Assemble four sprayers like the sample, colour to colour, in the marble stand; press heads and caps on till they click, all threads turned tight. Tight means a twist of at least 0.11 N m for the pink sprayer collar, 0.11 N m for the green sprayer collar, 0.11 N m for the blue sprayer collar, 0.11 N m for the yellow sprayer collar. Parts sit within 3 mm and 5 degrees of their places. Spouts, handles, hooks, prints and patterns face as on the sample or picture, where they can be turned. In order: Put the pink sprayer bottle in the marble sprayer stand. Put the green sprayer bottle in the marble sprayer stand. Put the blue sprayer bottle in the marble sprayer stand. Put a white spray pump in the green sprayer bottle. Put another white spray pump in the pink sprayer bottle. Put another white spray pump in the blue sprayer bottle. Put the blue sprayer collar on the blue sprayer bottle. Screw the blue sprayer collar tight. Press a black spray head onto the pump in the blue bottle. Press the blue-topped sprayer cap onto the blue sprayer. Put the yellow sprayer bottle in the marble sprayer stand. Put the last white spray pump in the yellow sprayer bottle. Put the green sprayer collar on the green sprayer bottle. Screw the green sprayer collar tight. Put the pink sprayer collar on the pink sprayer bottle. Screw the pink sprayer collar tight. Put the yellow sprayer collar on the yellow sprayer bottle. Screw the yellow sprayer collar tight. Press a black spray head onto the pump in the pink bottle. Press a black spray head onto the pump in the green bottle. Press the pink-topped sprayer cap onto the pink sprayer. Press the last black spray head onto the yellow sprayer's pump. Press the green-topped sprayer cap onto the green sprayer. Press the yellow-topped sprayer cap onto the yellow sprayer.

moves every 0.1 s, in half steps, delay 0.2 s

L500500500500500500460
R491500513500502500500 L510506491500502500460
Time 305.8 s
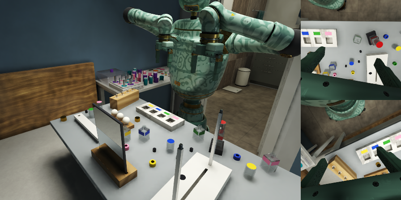C523 R519556506500600500550500413110e467491556 L553549425500600500549500413110e621513411

R478500529500508500500 L525514477500506500460
R461498550500510500500 L544526458500510500500
R444498569500510500500 L559538441500512500500
R436500578500510500500e470512606 L567544434498512500500
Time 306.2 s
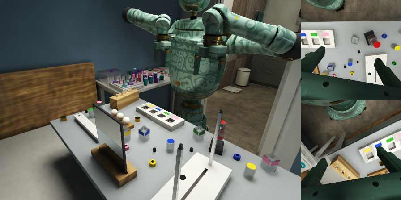C523 R515556510500600500547500412110e465491560 L557551421500600501546501411110e624516412

R434500580502510500500e476518611 L568546432498510498475e554546539
R434500580502510500500e486520615 L566546430498510498500e550530539
R434500582502510500500e496520618 L568546430498510498500
R434500582502510500500e506524618 L568546432498510500500
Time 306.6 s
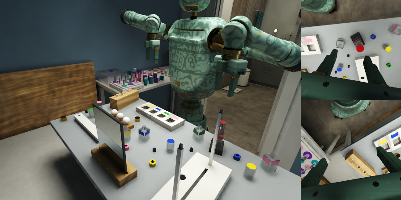C523 R499556529500600499539499408110e458495589 L573563404500600501537501407058e639530422

R434498580502508502500e516526615 L566546432498510500500e524536531
R434498580502508502500 L566548430498510498500e519524525
R434500582502510500500 L566552430498510498500
R432500582502510500500 L564552432498510500500
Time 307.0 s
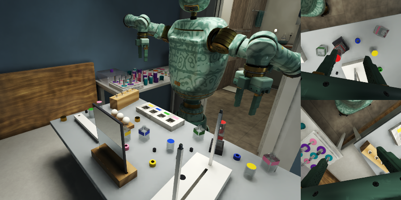C523 R486556544500600499534499406110e460499609 L586572391500600501531501405058e644536428

R432500580502508502500 L563554435498510500500e495542512
R434500580502508502500 L557556441498510498500e490538509
R434500580502508500500 L547556451498510498500e492524504
R432500580502510500500 L532546466496508500500
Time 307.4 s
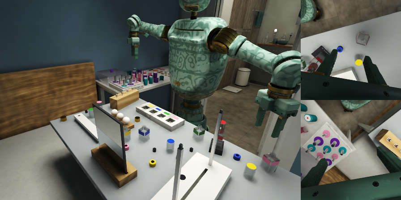C523 R471556561500600499527499404110e468506632 L600584377500600501524501403058e645544431

R432500582502510502500 L513530483496504500500
R432500582502510502500 L502514496
R432500582502510502500 L500504500
R432500580500510500500
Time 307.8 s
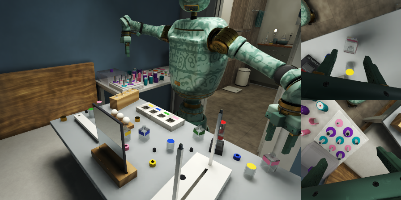C523 R456556578500600499520499402110e478513645 L606593371500600500519500402058e643548432

R434500578500510500500
R447500563502510502500
R464500542502510502500
R479498523
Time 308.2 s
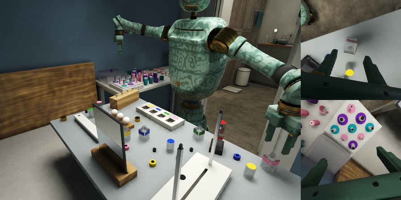C523 R442556595501600499512499401110e485516651 L606593371500600500519500402058e643549432

R492498508
hold
hold
L502518502
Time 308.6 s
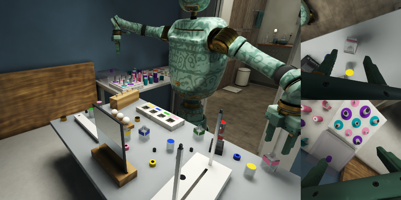C523 R438556599500600500509500400110e486517652 L606593371500600500519500402058e643549432

L502542504e504504506
L502558502e502510508
L502564500e498514506
L500552500e498506502
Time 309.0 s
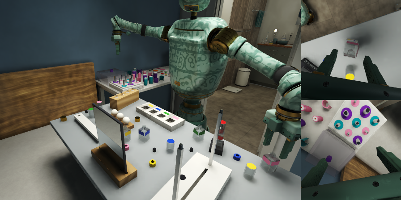C523 R438556599500600500509500400110e486517652 L606601372500600500519500402058e644550433

L500530500
L500512500
hold
hold
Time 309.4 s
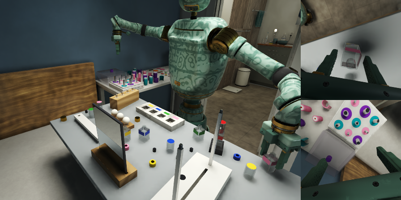C523 R438556599500600500509500400110e486517652 L606609372500600500519500402058e643551433

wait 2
L502500502500502500460
L502500502500502500460
L500500500500500500460
L500498500500500500490
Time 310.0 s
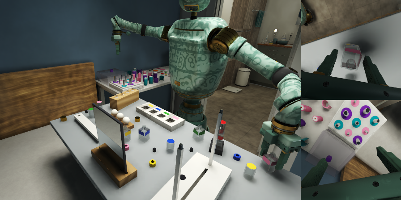C523 R438556599500600500509500400110e486517652 L606609372500600500518500402035e643551434

L500496500500500500490
L500478500500498500490
L498462504
L497462520500496500500
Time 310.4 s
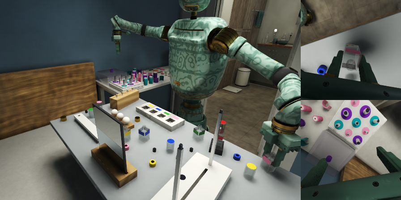C523 R438556599500600500509500400110e486517652 L606608372500600500519500402034e643551434

L492472538500492500500
L484476567502488500500e526500529
L475478587502486500500e532498536
L465480598502486500500e532490534
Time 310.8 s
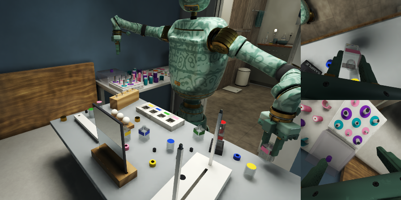C523 R438556599500600500509500400110e486517652 L605601378500600499523499403034e647548436

L461484598502488500500e525486527
L455486595502488502500e517484515
L447490595502486502500e510478501
L439490591502486502500e499478486
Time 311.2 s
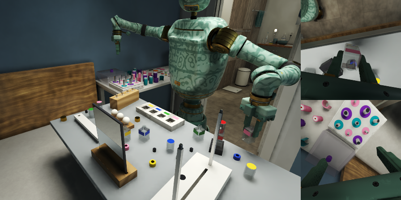C523 R438556599500600500509500400110e486517652 L597596399501600499533499406034e653546443

L434490586502488500500e486476467
L426490578502488500500e469470444
L422492570502488502500e452446424
L415494565502486502500e431426408
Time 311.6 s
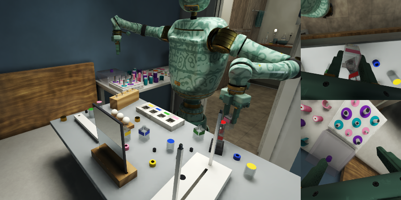C523 R438556599500600500509500400110e486517652 L581594420501600499543499410034e651539436

L411496561502486502500e401422401
L405498555502488502500e377434406
L400498547502488502500
L396498540500488502500
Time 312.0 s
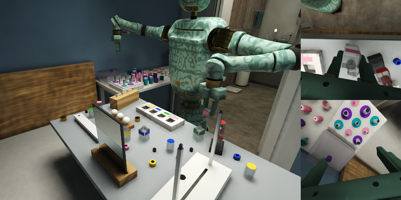C523 R438556599500600500509500400110e486517652 L565593431501600500551499414034e637527420

L396502534500486502500
L393506526502486502500
L397508520500486502500
L419512512500488504500
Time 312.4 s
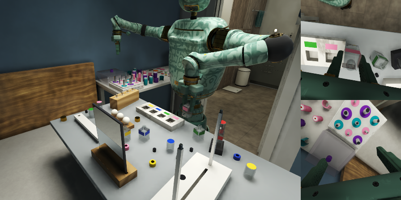C523 R438556599500600500509500400110e486517652 L543594439501600500560499420034e606517407

L442516507500490504500
L470516502500492502500
L490512499
L498506498
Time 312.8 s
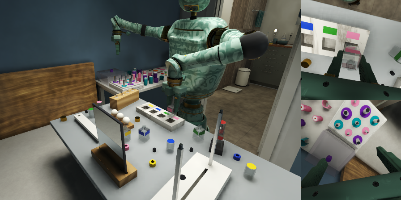C523 R438556599500600500509500400110e486517652 L527598442501600500567500426034e583516406

hold
hold
L502500500
L502504498
L502508496
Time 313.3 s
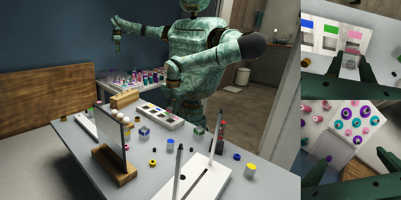C523 R438556599500600500509500400110e486517652 L526598442500600500567500426034e583516406

L502508496
L502510498
L502510500
L500510502
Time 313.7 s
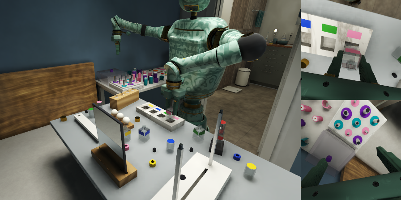C523 R438556599500600500509500400110e486517652 L527600441500600500567500426034e583517406

L500510502
L502510500
L502510500
L500510500
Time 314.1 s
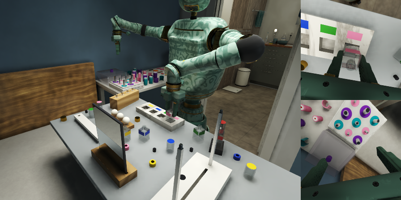C523 R438556599500600500509500400110e486517652 L527603441500600500567500426034e583518406

L500510500
L500510500
L500510500
L500508500
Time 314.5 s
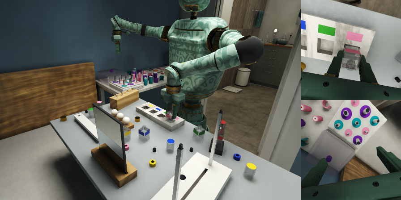C523 R438556599500600500509500400110e486517652 L527605441500600500567500426034e582519406

hold
hold
L502502500500500500511
hold
hold
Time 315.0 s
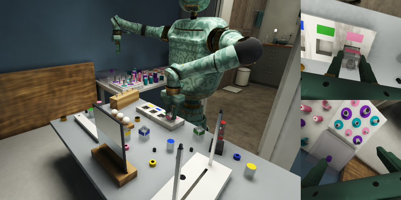C523 R438556599500600500509500400110e486517652 L527607441500600500567500426034e582520406

hold
L500490502
L500468502
L502446500500504500500
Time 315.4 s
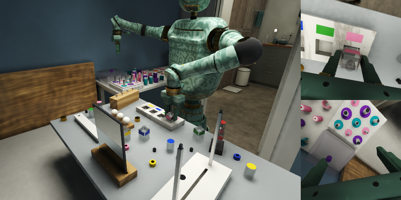C523 R438556599500600500509500400110e486517652 L527607441500600500567500426045e582520406

L504436498500512500500
L508440492500526500500
L517456481500546500500
L529470472500560500500
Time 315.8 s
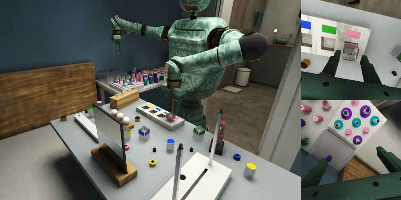C523 R438556599500600500509500400110e486517652 L527597441500600500564500423045e585516406

L536480466500566500500
L540486464498566498500
L540488462498566498500
L540490460500568498500
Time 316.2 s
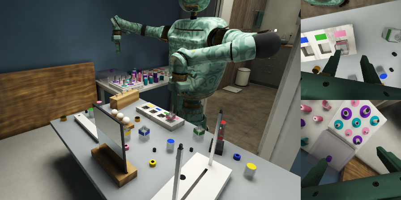C523 R438556599500600500509500400110e486517652 L534589434499600500521501402045e600516406

L542494460500566498500
L542496460498566500500
L542500460498566500500
L540502460500568500500
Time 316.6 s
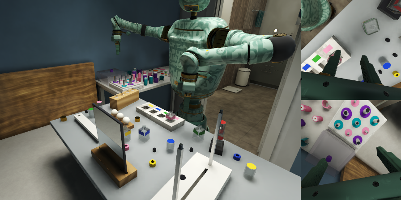C523 R438556599500600500509500400110e486517652 L542587427500600501476501403045e610518408

L536506462500566498500
L534510468498564498500
L527516475498560500500
L519520483498548500500
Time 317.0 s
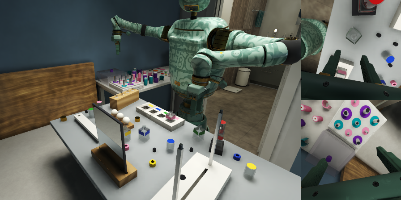C523 R438556599500600500509500400110e486517652 L551588417500600501427501431045e623521412

L510520491500528500500
L502514498500512500500
L500508500
hold
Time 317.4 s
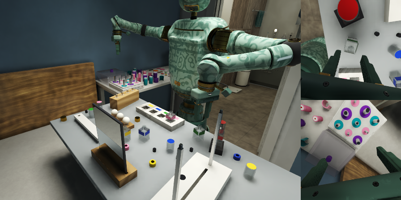C523 R438556599500600500509500400110e486517652 L555592414500600500411500455045e625521413

hold
L502518502500500500513
L502540502
L500558500
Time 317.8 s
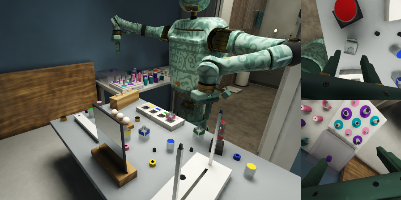C523 R438556599500600500509500400110e486517652 L555593414500600500410500456045e625521413

L500564500
L500552500
L500532500
L502514500
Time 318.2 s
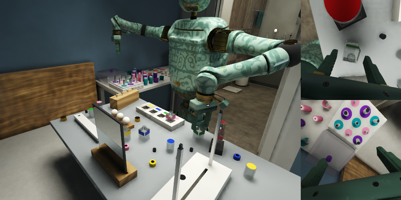C523 R438556599500600500509500400110e486517652 L555606414500600500410500456058e621523411

hold
hold
hold
hold
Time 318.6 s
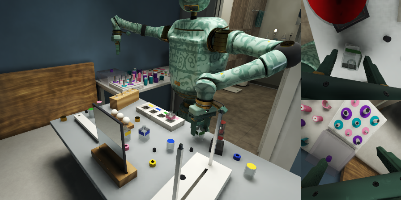C523 R438556599500600500509500400110e486517652 L555609414500600500410500456058e620523411

L500498502500500500460
L500500502500500500460
L500500500500500500460
L500500500500500500490
L500496500500500500490
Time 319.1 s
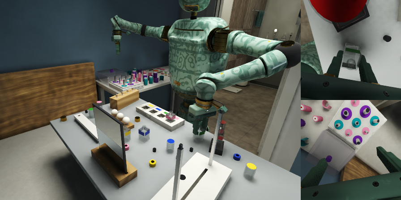C523 R438556599500600500509500400110e486517652 L555609414500600500410500456034e620523411

L500480500500500500490
L500462502
L489450513500496500500
L475444525500492500500
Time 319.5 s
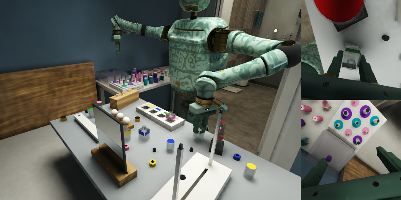C523 R438556599500600500509500400110e486517652 L555606414500600500410500456034e621523411

L460442540500490500500
L449442555500488500500
L441446561500488500500
L437454563502490500500
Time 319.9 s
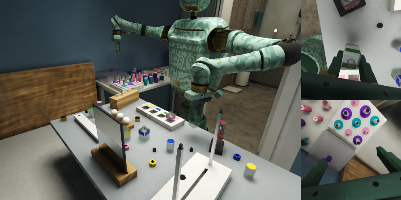C523 R438556599500600500509500400110e486517652 L548594421500600500413500451034e619521410

L435462566502490500500e411474485
L436468568500488500500
L436478570500488500500
L436492568502488502500
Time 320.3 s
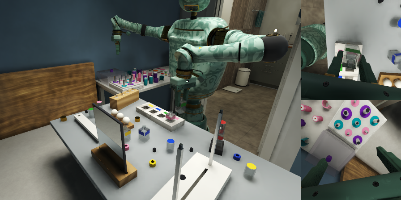C523 R438556599500600500509500400110e486517652 L534584435500600500418500443034e601517406

L441514559502488502500
L451536551502490502500
L466554536500492502500
L479564521500494502500
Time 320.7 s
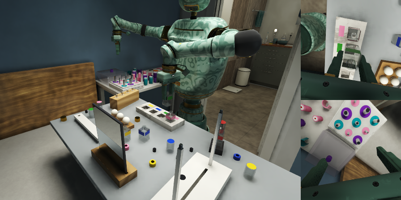C523 R438556599500600500509500400110e486517652 L520585449501600500423500436034e579514407

L492554508
L500538500500498502500
L502518498
L500504500
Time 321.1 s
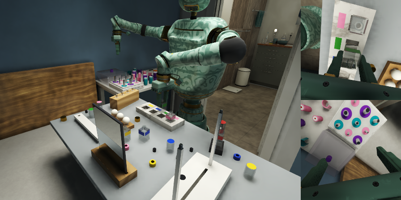C523 R438556599500600500509500400110e486517652 L516597453500600500425500433034e570520409

L500500500
hold
hold
L500504498500500498500
L500508498
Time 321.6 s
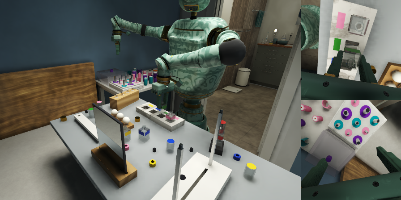C523 R438556599500600500509500400110e486517652 L516598453500600500426500433034e570522409

L500510498
L500510500
L502510500
L502510500
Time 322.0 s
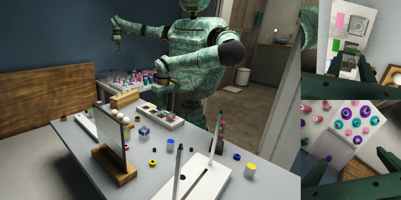C523 R438556599500600500509500400110e486517652 L516600452501600500426500433034e569523409

L500510500
L500510500
L500510500
L500510500
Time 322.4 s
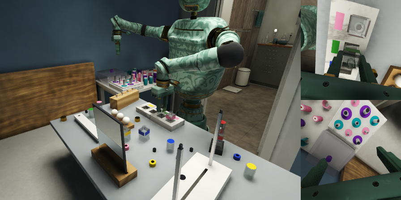C523 R438556599500600500509500400110e486517652 L516603452501600500426500433034e569524409

L500510500
L502510500
L502510500
hold
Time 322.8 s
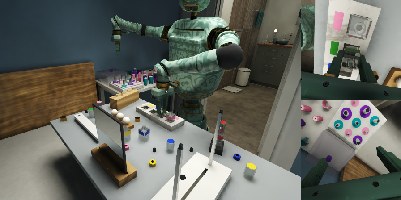C523 R438556599500600500509500400110e486517652 L516605452500600500426500433034e568525409

hold
L500502500500500500511
hold
hold
